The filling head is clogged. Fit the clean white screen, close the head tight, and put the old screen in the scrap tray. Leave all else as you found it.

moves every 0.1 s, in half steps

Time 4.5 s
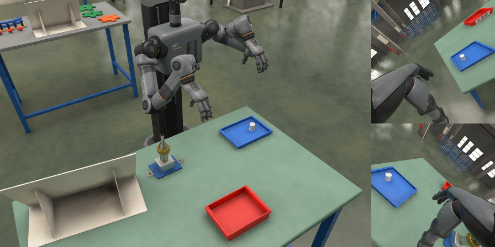C538 R508698527500600501561501421096t517487622i529606624m506607625r482607621e449721574 L580687607500600500439500580096t517513622i529394623m506393625r482393621e597699686

hold
R500496500 L500496500
R500486500e500486500 L500486500e500486500
R500474500e498472500 L500474500e500472502
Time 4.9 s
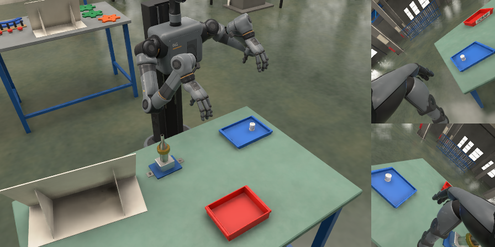C538 R508696526500600501561501421096t517487622i529606624m506607625r482607621e450720574 L580684607499600500439500579096t517513622i529394623m506393625r482393621e597698686

R498462500e500462500 L498462500e500462500
R498452500e504456498 L498452502e501456494
R500448500e505452495 L500448500e501454494
R500454500e502456498 L500454500e500456498
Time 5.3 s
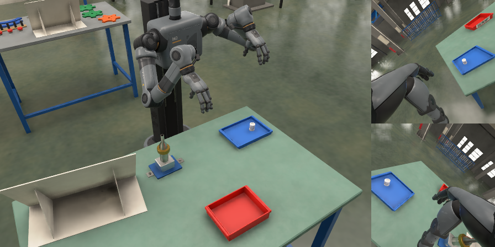C538 R508686527500600501561501421096t517487622i529606624m506607625r482607621e450711573 L580674607500600500439500580096t517513622i529394623m506393625r482393621e597689685

R500456500e500458500 L500456500e500458498
R500458500e500458500 L500458500e500458500
R500458500e500458500 L500458500e500458502
R500460500e498460500 L500460500e500460502
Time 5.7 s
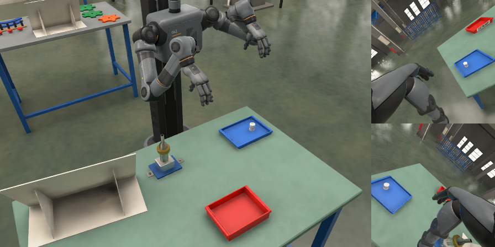C538 R508676526500600501561501421096t517487622i529606624m506607625r482607621e450701573 L580665607500600500439500580096t517513622i529394623m506393625r482393621e597679685

R500460502e498460500 L500462500e500460502
R500460502e500460500 L500460500e500460500
R500460500e500460500 L500460502e500460500
R500460500e500460500 L500460502e500462500
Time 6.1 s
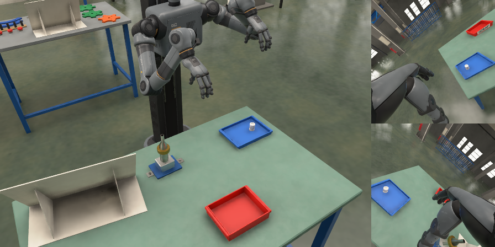C538 R508667527500600501561501421096t517487622i529606624m506607625r482607621e450692573 L580656607500600500439500579096t517513622i529394623m506393625r482393621e597670685

R500460500e500460500 L500460500e500462500
R500466500e497464504 L500466500e499462504
R500478500e493472509 L498478500e497470508
L498490500
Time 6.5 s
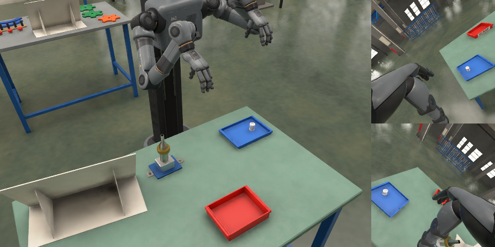C538 R508661527500600501561501421096t517487622i529606623m506607625r482607621e449685574 L580650607500600500439500579096t517513622i529394623m506393625r482393621e597663686

L500498500
hold
hold
hold
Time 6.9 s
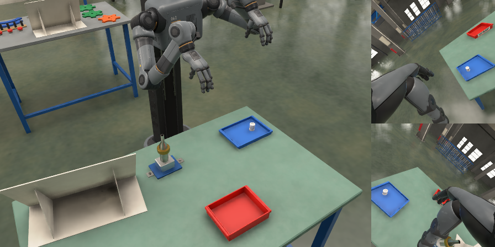C538 R508662527500600501561501421096t517487622i529606623m506607625r482607621e449685574 L580650607499600500439500579096t517513622i529394623m506393625r482393621e596663687

hold
R498498500 B500500497
B501500491
B502500484
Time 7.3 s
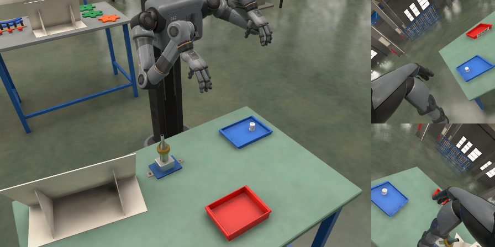C538 R506661526500600501560501420096t517487622i529606623m506607625r482607621e448684574 L579650605499600500441500580096t517513622i529394623m506393625r482393621e597662685

B502500477
R498500498 L498500496 B503500471
B503500465
B504500460
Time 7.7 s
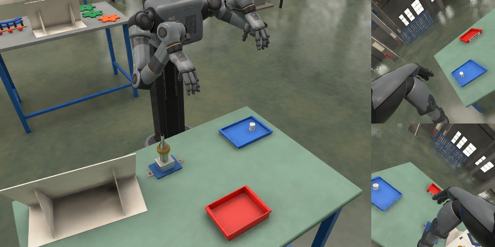C538 R493661523500600501552501415096t517487622i529606623m506607625r482607621e441684575 L573650594499600500448500586096t517513622i529394623m506393625r482393621e598662674

R498500500 B504500455
B505500450
B506500445
B506500440
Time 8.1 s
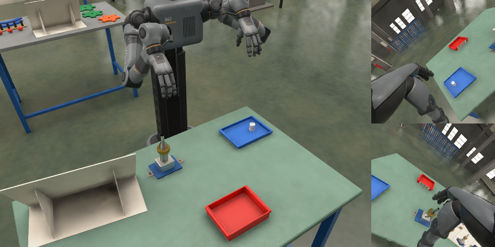C538 R470661520500600501538501408096t517487622i529606623m506607625r482607621e428685580 L560650578500600500462500593096t517513622i529394623m506393625r482393621e598662654

R498500498 B506500436
L498498500 B507500432
B507499428
L498500498 B507499424
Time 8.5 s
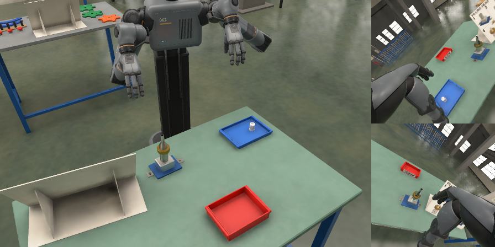C538 R443661521500600501521501402096t517487622i529606623m506607625r482607621e411684589 L543650562500600500479500598096t517513622i529394623m506393625r482393621e592662626

B508499421
R498500502 B509499419
B508499417
B508499416
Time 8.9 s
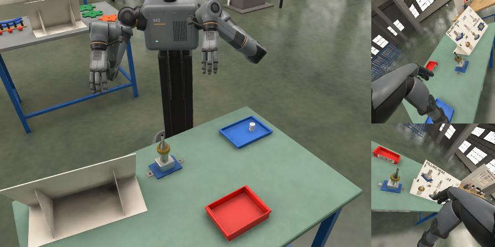C538 R409662529500600501497501400096t517487622i529606623m506607625r482607621e394685603 L515650545500600501504499600096t517513622i529394623m506393625r482393621e579662596

B508499415
B509499415
B509499414
B508499415
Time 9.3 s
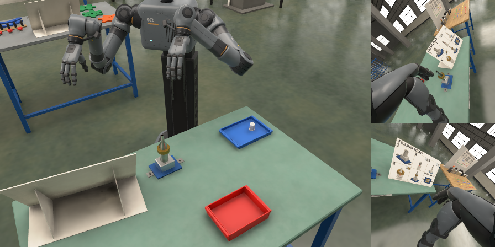C538 R376661548501600501471501404096t517487622i529606623m506607625r482607621e380685623 L483650536500600501529500596096t517513622i529394623m506393625r482393621e558662568

B508499416
B508499417
R500498502 B508499419
B508499422
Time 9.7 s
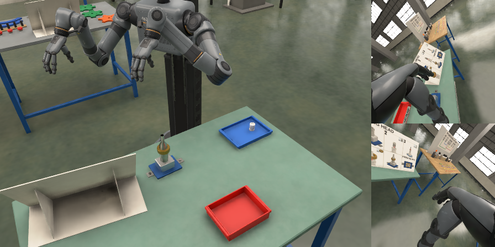C538 R347661577501600500446501416096t517487622i529606623m506607625r482607621e373685645 L446650535500600501555500584096t517513622i529394623m506393625r482393621e530662548

B508499425
B507499428
B506499431
B506499435
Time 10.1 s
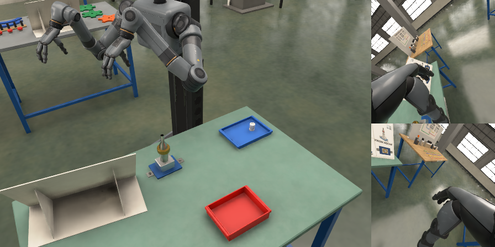C538 R330661604501600500429501430096t517487622i529606623m506607625r482607621e370685665 L418650542500600501572499570096t517513622i529394623m506393625r482393621e503662536

B506499440
L502500500 B506499445
R502500498 B505499450
B504499455
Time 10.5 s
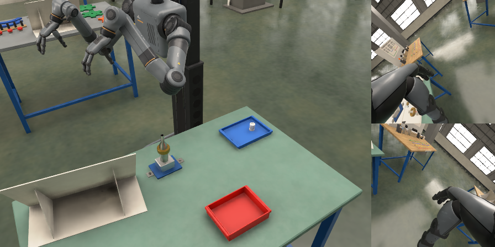C538 R322662626501600500418501443096t517487622i529606623m506607625r482607621e372685681 L398650551500600500582499557096t517513622i529394623m506393625r482393621e480662531

B504499460
R502498500 B503499465
B502499471
L502500498 B502499478
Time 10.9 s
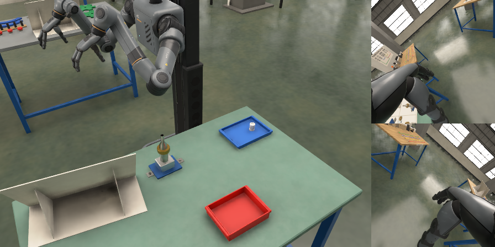C538 R319661641501600500413501451096t517487622i529606623m506607625r482607621e374685691 L387650558500600500587500549096t517513622i529394623m506393625r482393621e465662530

B502499484
R501498496 B501499490
L502500500
R500500500 B502499503
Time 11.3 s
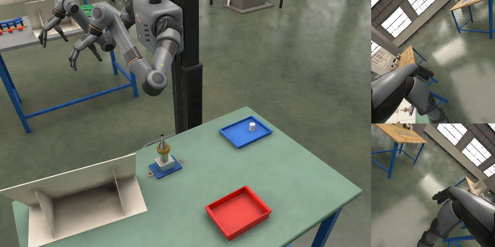C538 R318661644501600500412501453096t517487622i529606623m506607625r482607621e375684694 L385650559500600500589500546096t517513622i529394623m506393625r482393621e461662530

B505500512
B509500523
R498502496 L499502496 B513500534
R499500494 B517500543
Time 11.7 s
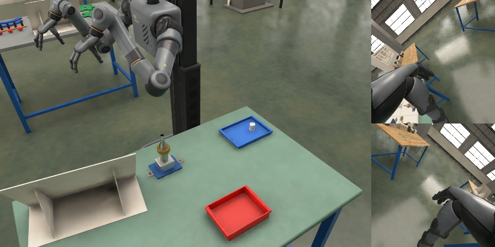C538 R315661632501600500415501448096t517487622i529606623m506607625r482607621e370684687 L387650552500600500585500552096t517513622i529394623m506393625r482393621e464662527

R501500494 B521501551
B524501559
L500500498 B527501567
R500500498 B529502573
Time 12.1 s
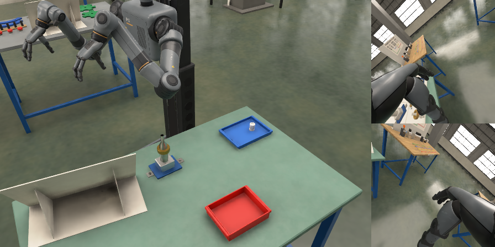C538 R311661602501600500424501435096t517487622i529606623m506607625r482607621e357684666 L396650535500600500576500565096t517513622i529394623m506393625r482393621e474663523

L501500496 B532503580
R501500496 B534503584
B535503585
B536504586
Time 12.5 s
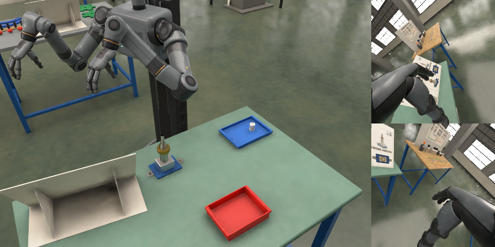C538 R314661563501600500439501421096t517487622i529606623m506607625r482607621e345684632 L411650515500600501561500579096t517513622i529394623m506393625r482393621e492663520

B537504588
B537504586
B537504583
B536504582
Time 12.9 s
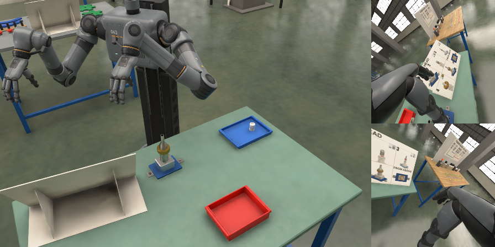C538 R331661512501600501464501407096t517487622i529606623m506607625r482607621e340684592 L437650493500600501536500593096t517513622i529394623m506393625r482393621e512663521

B535504578
B533504573
B531503567
B528503561
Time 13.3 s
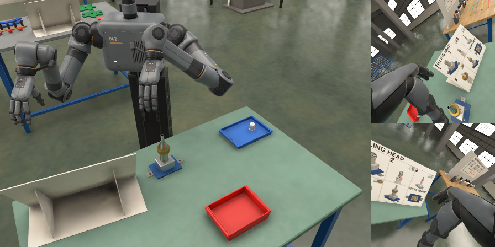C538 R354661477500600501486501401096t517487622i529606623m506607625r482607621e346684556 L462650482500600501514499599096t517513622i529394623m506393625r482393621e529663526

B526503555
R499498504 L498498502 B523503549
B519502540
B516502532
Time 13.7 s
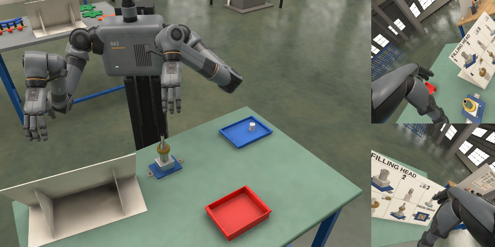C538 R373661457500600501501501400096t517487622i529606623m506607625r482607621e354684533 L479650478500600501500499600096t517513622i529394623m506393625r482393621e539663531

L497498504 B512502525
R496500502 B508502519
R496498502 L496500502 B504502510
hold
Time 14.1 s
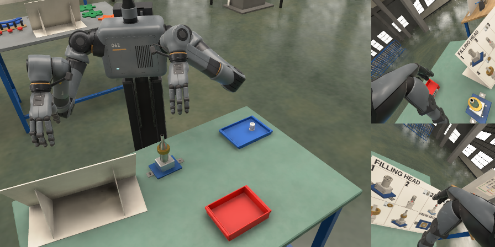C538 R379661452500600501505501400096t517487622i529606623m506607625r482607621e357684524 L483650477500600501495499600096t517513622i529394623m506393625r482393621e543663533

L498498502
R498500502
hold
hold
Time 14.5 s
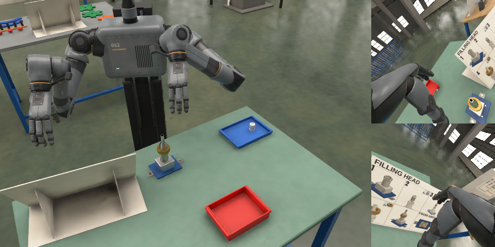C538 R379661452500600501505501400096t517487622i529606623m506607625r482607621e357684524 L483650477500600500495500600096t517513622i529394623m506393625r482393621e542662533

hold
hold
hold
hold
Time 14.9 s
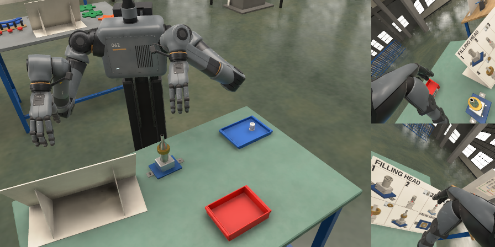C538 R379661452500600501505501400096t517487622i529606623m506607625r482607621e358684524 L484650477500600500495500600096t517513622i529394623m506393625r482393621e543662533

B500500500
Lr500502500
Lr502520501
Lr504551488
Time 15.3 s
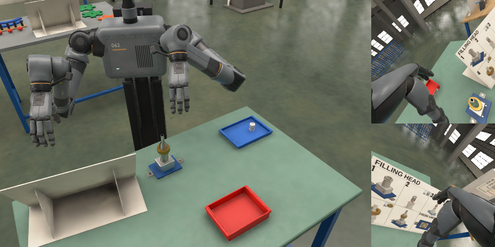C538 R379661452500600501505501400096t517487622i529606623m506607625r482607621e358684524 L484650477500600500495500600096t517513622i529394623m506393625r483406622e543662533

Lr505562459
Lr503543450
hold
hold
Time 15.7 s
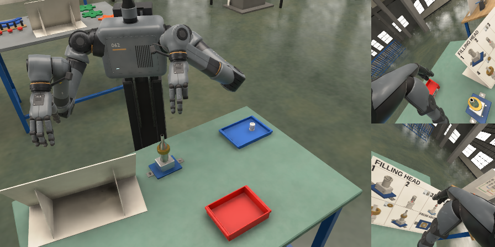C538 R379661452500600501505501400096t517487622i529606623m506607625r482607621e358684524 L484650477500600500495500600096t517513622i529394623m506393625r487461572e543662533

Lr500500494
Lr500499495
Rr500499500
Rr502480501
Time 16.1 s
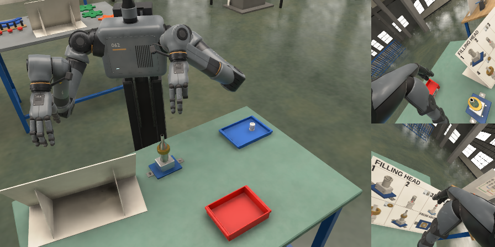C538 R379661452500600501505501400096t517487622i529606623m506607625r482606621e358684524 L484650477500600500495500600096t517513622i529394623m506393625r487460567e543662533

Rr504449488
Rr505438458
Rr503458448
Rr501485461
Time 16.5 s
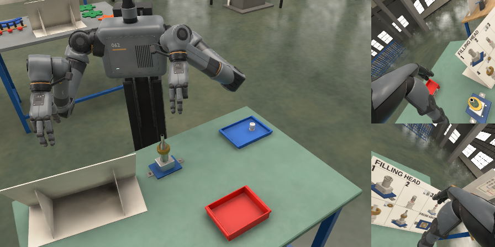C538 R379661452500600501505501400096t517487622i529606623m506607625r487540576e358684524 L484650477500600500495500600096t517513622i529394623m506393625r487460567e543662533

hold
Rr500500495
R502500502t500503501i500498501m500497500 L504500499
R517502506500504500500t500508502i499492501m500492500 L517500494e518490516
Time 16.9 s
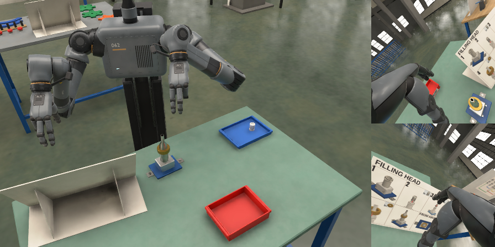C538 R380661452500600501505501400096t517488622i529605624m506605625r487540567e358684524 L484650477500600500495500600096t517513622i529394623m506393625r487460567e543663534

R536502511498510500500m500499500e496500502 L539502487e539476535
R559504519498516500500t500510502i500496501m500494500r500500498e466484500 L566504481e556462559
R578504526500522500500t500502500i500499500m500498500r500500499e440462492 L586506479e562456577
R589508531500524500500t500503500i500496500m500495500e431434479 L598508479498500500500e546476577
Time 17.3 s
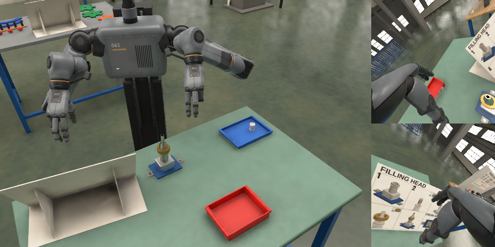C538 R394662457500600500491500400085t517497624i528598625m506600625r487540566e351681523 L500651473500600501495499600096t517513622i529394623m506393625r487460567e553655545

R593512532500526500500t500501499m500495500r500500501e435410464 L603510485
R595516530502526498500t500509501i500497501m500494500r500500499e451392452 L606514494
R595516530502528498500t500500499i500500499m500498500r500500501e482380440 L606518506500500498500
R595516532502528498500i500500499e508378436 L605522519
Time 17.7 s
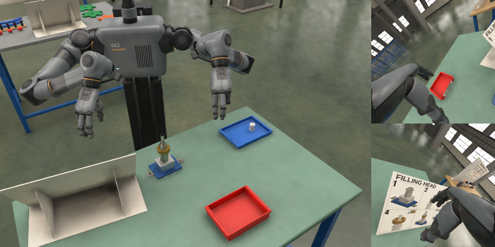C538 R412665463499600500474500404076t517502624i528594625m506594625r487540566e342658513 L519654472499600500495500600096t517513622i529394623m506393625r487460567e558658560

R595516532500526498500t500496499i500501499r500500501e534382437 L603522529
R595518532500526498500i500501500e557396442 L601524533
R595520530501528496500e582406447 L599526532
R593522530502528498500e593420456 L600530527
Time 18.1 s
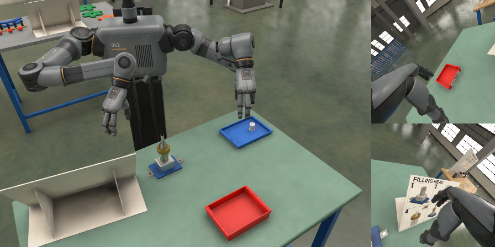C538 R435670471500600500452500412081t517498623i528595624m506595625r487540567e354635500 L545660479499600500495500600096t517513622i529394623m506393625r487460567e557665573

R593524530500526498500e603440467 L600534523e493514523
R594524528500526498500e608456476 L595532520e490518530
R592526528500526498500e609466486 L587530519
R586526529500524498500e606462496 L568526513
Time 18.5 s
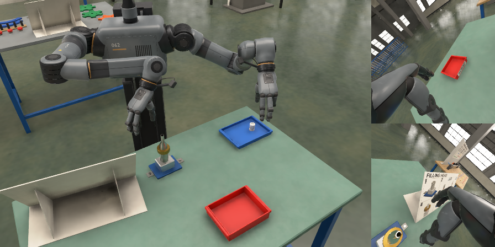C538 R453675476500600500437500422081t517498623i528595624m506595625r487540567e378624495 L563666483499600500495500600096t517513622i529394623m506393625r487460567e554669580

R578526526500522498500e602454507 L545518508
R557518519500516498500e578456512 L523508503
R536512513500510500500e550468512 L506502501
R517504506e527476509
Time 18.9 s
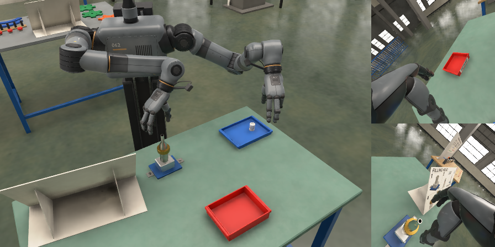C538 R466680481499600500428499431081t517498623i528595624m506595625r487540567e395616497 L570669484499600500495500600096t517513622i529394623m506393625r487460567e554669581

R506502501500502498500e513480506 L496498501500500498500
Re502486504
R502498502e502484504
Re505480505
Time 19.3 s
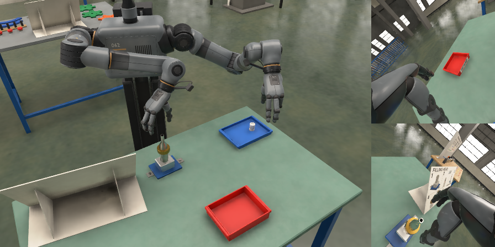C538 R467680481500600500427500432081t517498623i528595624m506595625r487540567e397612498 L569669484500600500495500600096t517513622i529394623m506393625r487460567e554669581

hold
Re500492502
hold
hold
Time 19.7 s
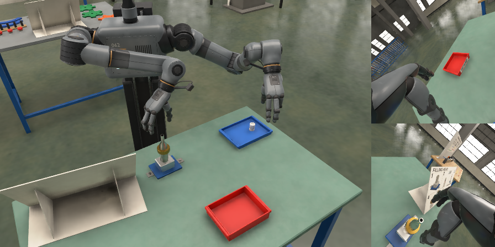C538 R467680481500600500427500432081t517498623i528595624m506595625r487540567e398610499 L569669484500600500495500600096t517513622i529394623m506393625r487460567e554669581

hold
R504514498t500505500i500496500m500497500e509490505
R505530495t500505501i500497501m500498500e519488508
R505546495t500515501i499493501m500493500r500500498e521506503
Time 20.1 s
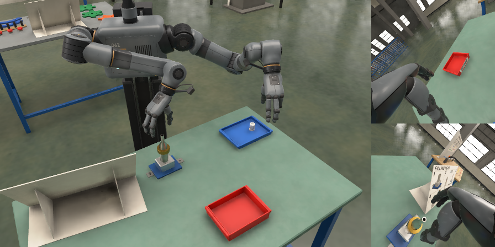C538 R468685481500600500427500432074t517503624i528592625m506593625r487540567e400608500 L569669484500600500495500600096t517513622i529394623m506393625r487460567e554669581

R506560497t500502500i500497500m500497500r500500499e520524499
R502570500t500507500i500496500m500497500r500500499e514534496
R500572498t500495499i500501499m500501500r500500501e514536496
R498572500
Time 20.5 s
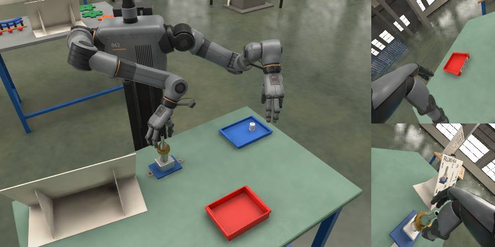C538 R469700480500600500427500432066t517507624i527589625m506590625r487540566e403615499 L569669484500600500495500600096t517513622i529394623m506393625r487460567e554669581

R500566500e510544497
R500552500t500498500i500501500e506540497
R500538500e500528498
R498518500
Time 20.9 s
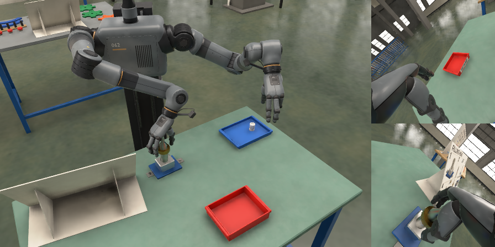C538 R469710480500600500427500432071t517504623i528590624m506591625r487540567e405623499 L569669484500600500495500600096t517513622i529394623m506393625r487460567e554669581

Rm500499500
hold
R500500500
Rt500503500i500496500m500497500
Rt500506500i499494500m500495500
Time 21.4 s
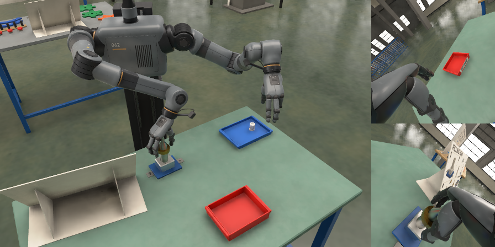C538 R469710480500600500427500432069t517504623i527589625m506589625r487540567e405623499 L569669484500600500495500600096t517513622i529394623m506393625r487460567e554669581

Rm500495500
Rt500505500i499494500m500495500
Rt500505500i499495500m500495500
Ri499495500m500495500
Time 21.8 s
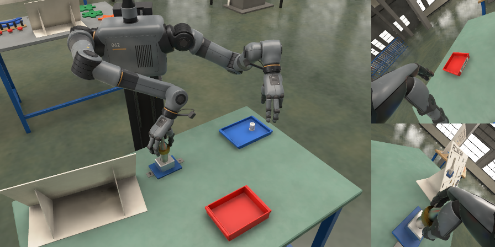C538 R469710480500600500427500432055t517511623i527582625m506583625r487540567e405623499 L569669484500600500495500600096t517513622i529394623m506393625r487460567e554669581

Rt500504500i500495500m500495500
Rt500499500i500495500m500495500
Ri500495500m500495500
Ri500501500m500495500
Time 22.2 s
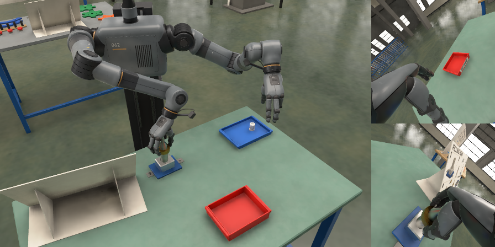C538 R469710480500600500427500432050t517511623i526577625m506577625r487540567e405623499 L569669484500600500495500600096t517513622i529394623m506393625r487460567e554669581

Rt500507500i500498500m500498499
Rt501520498i499492499m500493498r500500498
Rt502530495i499486498m500487496r500500497
Rt503531493i499484497m500485495
